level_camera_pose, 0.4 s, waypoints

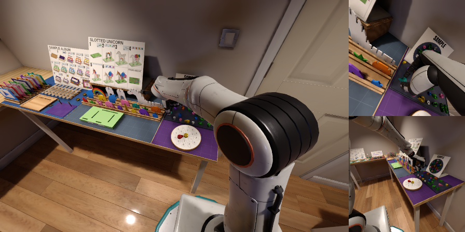R -26 559 596, 0 100 1, 30 -1 95, 7, tips 21 45 177, 23 84 178, 9 63 96, -14 58 86, -31 57 77. Camera 611, 0 71 70, 100 0 0
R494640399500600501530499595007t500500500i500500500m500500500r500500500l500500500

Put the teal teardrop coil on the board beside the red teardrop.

R495636396500600501510499600000t501507498i501495499
